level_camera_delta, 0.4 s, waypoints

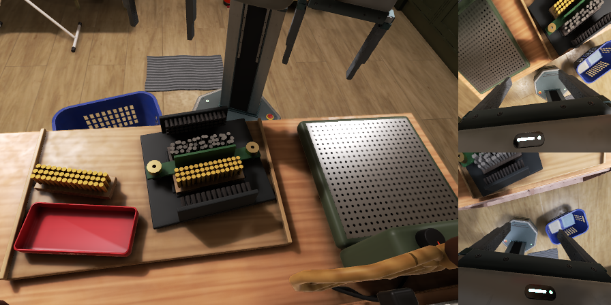R -121 381 576, 0 100 0, -97 0 24, 128. L 225 355 454, 0 100 0, -97 0 24, 128. Base. Camera 590, 8 85 53, 100 -10 0

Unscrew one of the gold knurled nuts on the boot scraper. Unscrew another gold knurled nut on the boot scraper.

R499503494501500500500 L499504494501500500500 B570491562
